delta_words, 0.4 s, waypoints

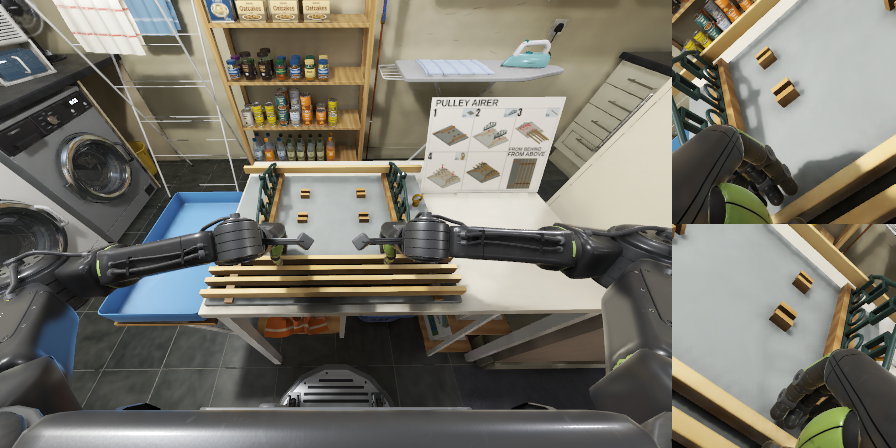R 129 492 310, 0 100 -3, -2 3 100, 17, tips 15 31 125, 21 63 125, 4 63 126, -13 64 121, -28 66 110. L -142 491 307, 0 100 -4, 1 -4 -100, 18, tips 15 -30 125, 21 -63 125, 4 -63 125, -13 -64 121, -27 -66 109. Base. Head 0 50. Camera 546, 0 77 64, 100 0 0

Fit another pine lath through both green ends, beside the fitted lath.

R down 10 near 1 tipaway 0 open 1t500500500m500500500r500501500l500500500 L down 9 tipaway 0 open 1t500500500i500500500m500500500r500500500l500500500 B501500500
